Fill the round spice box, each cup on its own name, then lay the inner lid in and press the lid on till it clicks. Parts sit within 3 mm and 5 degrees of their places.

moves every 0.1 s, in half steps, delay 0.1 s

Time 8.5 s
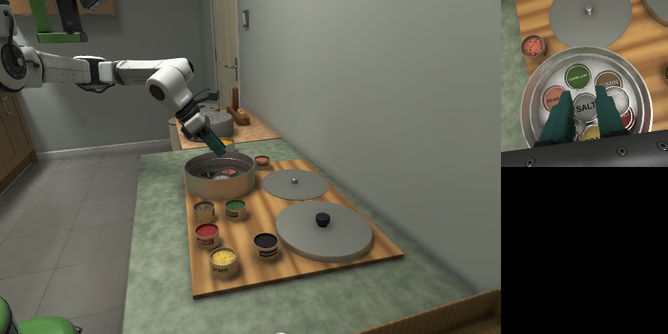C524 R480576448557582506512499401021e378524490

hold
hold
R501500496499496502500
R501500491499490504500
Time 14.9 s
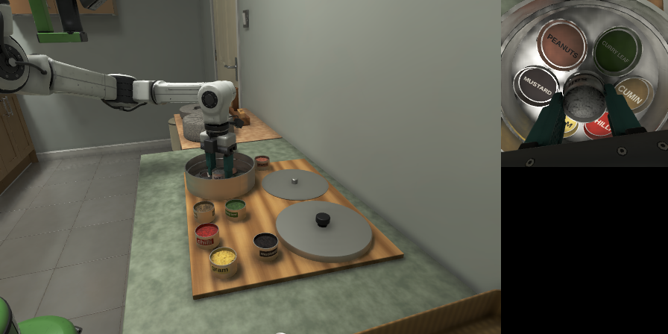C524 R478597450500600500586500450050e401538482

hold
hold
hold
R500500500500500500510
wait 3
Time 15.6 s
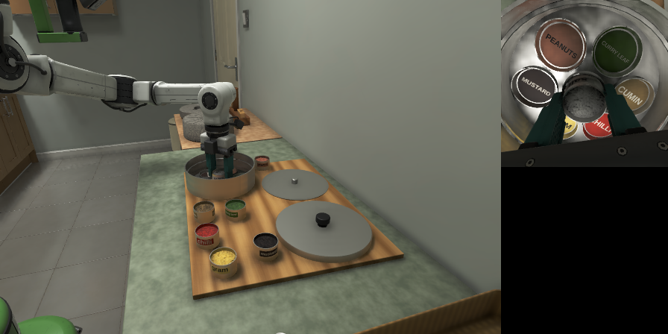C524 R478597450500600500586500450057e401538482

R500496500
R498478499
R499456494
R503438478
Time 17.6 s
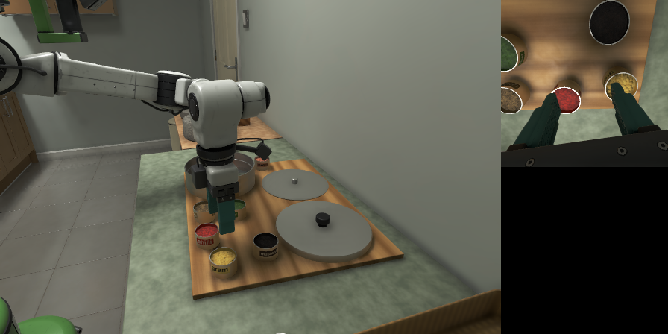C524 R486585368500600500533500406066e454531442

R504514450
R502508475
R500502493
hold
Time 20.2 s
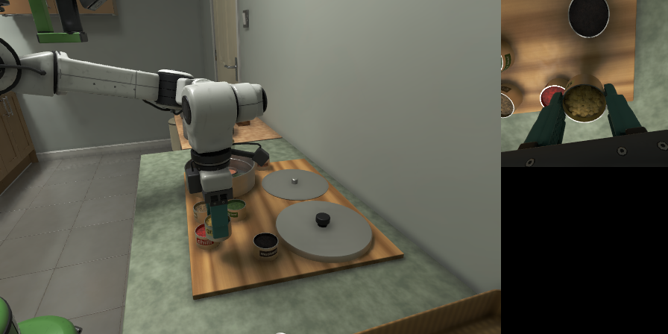C524 R483583374501600500528500404050e449531450

R469482604
R470486607502502501500e428488582
R470488607502504501500e423484579
R470488607
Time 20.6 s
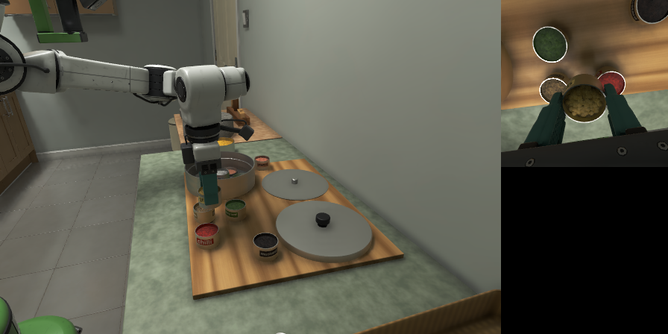C524 R476579396501600500526500404050e434529467

R470490607
R470490607499502502500
R470490607
R468490606502502501500e405486549
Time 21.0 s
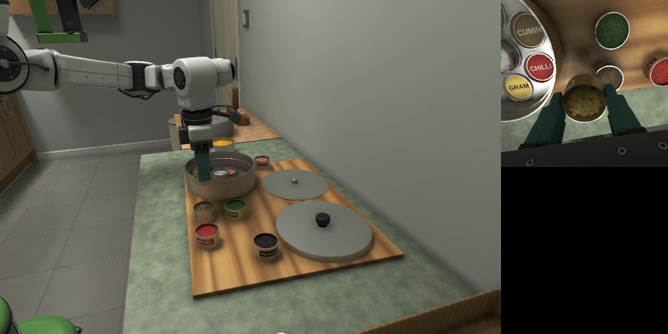C524 R470577419500600499525499403050e414528480

R468492606502502501500e408482540
R470498603500504500500e412488531
R474504593
R482512567
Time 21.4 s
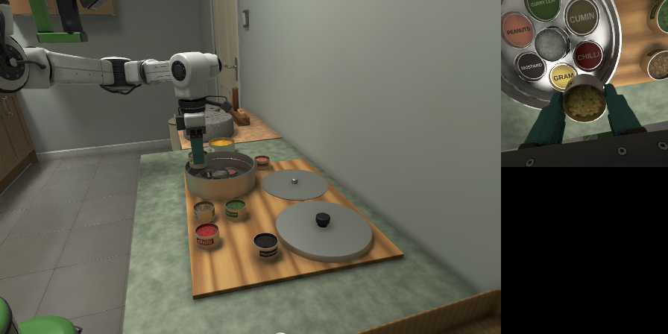C524 R463577441500600499523499403050e395526487

R489518541
R495514518
hold
hold
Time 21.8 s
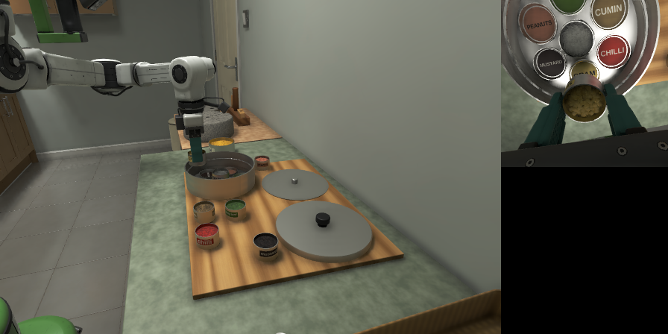C524 R462580446500600500523499403050e390527488

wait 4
R501498498
hold
hold
R498500499
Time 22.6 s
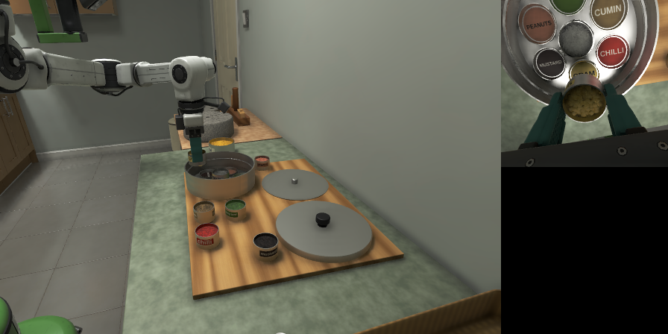C524 R462580446500600500523500403050e391527488

hold
R500512500
R500532500
R498550499
R498560499
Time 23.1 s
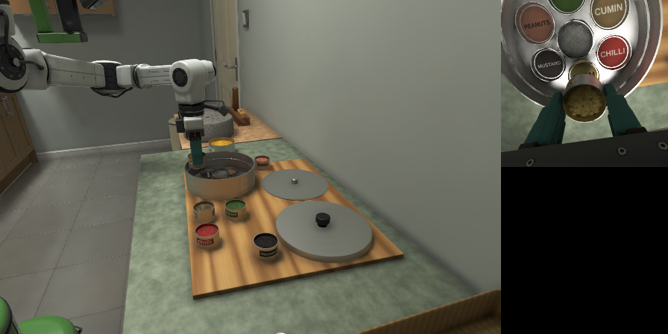C524 R462584446500600500523500403050e390530487

R500558500
R500546500
R500530500
R500516500
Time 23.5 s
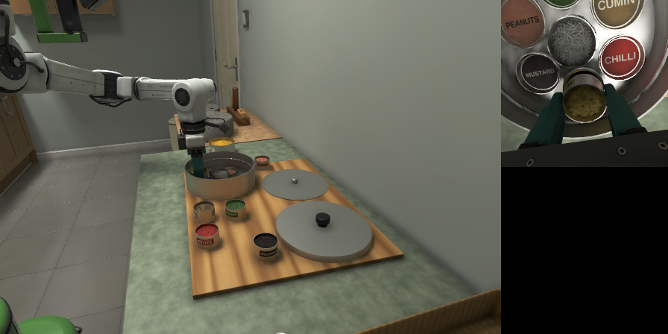C524 R462595446500600500523500403050e389536486

R500506500
hold
hold
hold
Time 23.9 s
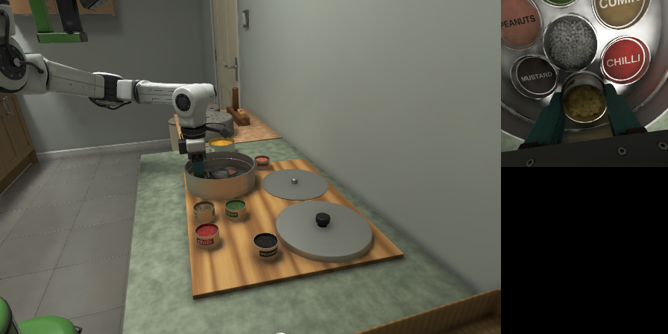C524 R462597446500600500523499403050e389537486

R500498500502500501510
R500500500502500501506
R500500500500500500500
hold
hold
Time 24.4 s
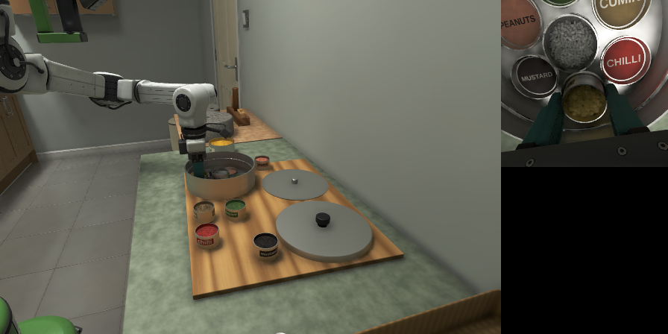C524 R462597446500600500523500403060e389537486

hold
R498488499
R498468499
R503446495e512466508
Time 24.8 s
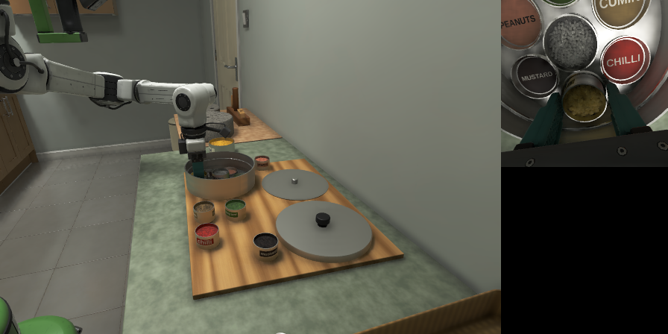C524 R462595446500600500523500403056e389535486

R510430485
R519432472502502494500
R526452462504504483500
R535474454506506473509
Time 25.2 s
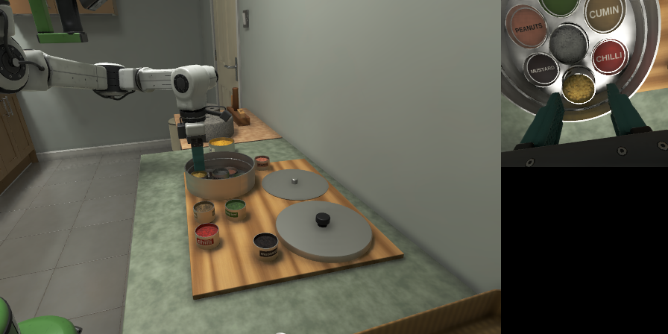C524 R465582442503600501522500402056e394529487

R542486448506508466500
R544492441507510464500
R549498434506510463500
R551502431506508463500
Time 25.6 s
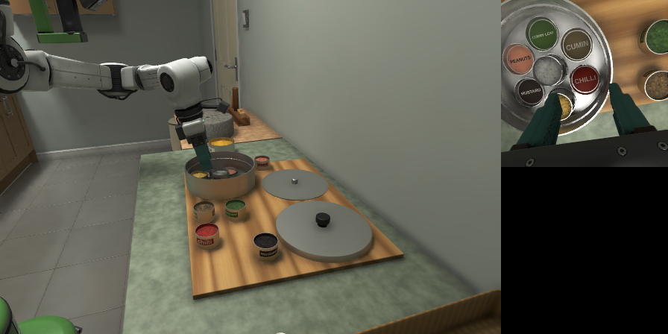C524 R474579430528596505516500401065e400531485

R551502431504508462500
R550500432504508462500
R545502439504510462500
R540504443503508466500
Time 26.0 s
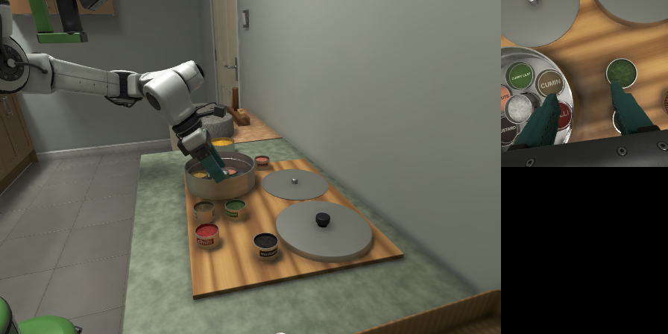C524 R484580416553585505510500401065e407537481

R537506448503506471500
R529514457502506479500
R519524472
R508524484499500497500
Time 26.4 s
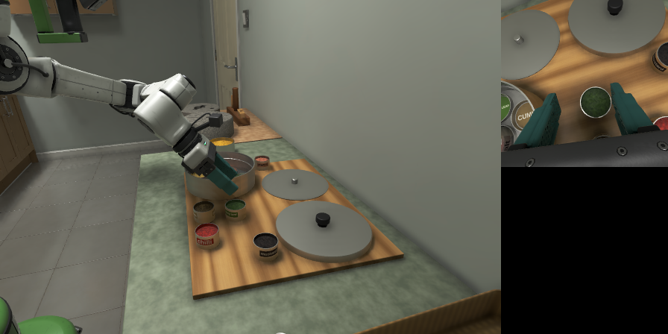C524 R491582406568573504505500400065e412543476

R504514493
hold
hold
hold
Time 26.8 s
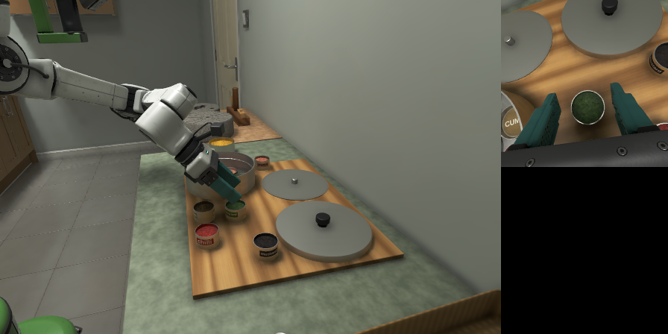C524 R492585405568573504506500400065e412545476

hold
hold
R499498502
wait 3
R500520500
R500540500
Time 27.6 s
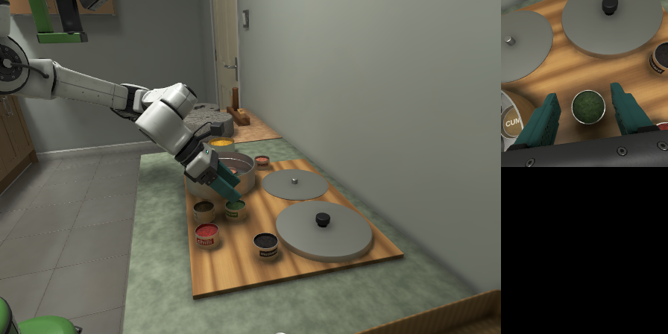C524 R492585405568573504506500400065e412545476

R498548499
R499542502500500500493
R500530500
R500516500
